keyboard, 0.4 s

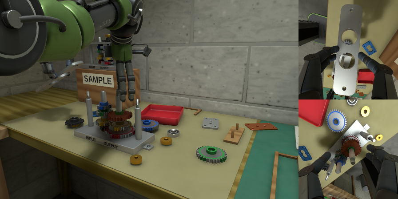R -78 137 602, 0 100 0, 29 0 -96, 88, tips 0 -53 146, 12 53 147, -12 52 147. L -313 96 732, 2 100 -4, 39 3 92, 47, tips 0 32 145, 12 -30 146, -12 -34 146. Base. Camera 286, 0 26 97, 100 2 0

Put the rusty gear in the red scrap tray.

R> a6 f47 s5 e2 x11 thumb 0 5 0 index 0 -3 0 middle 0 -5 0 L> x15
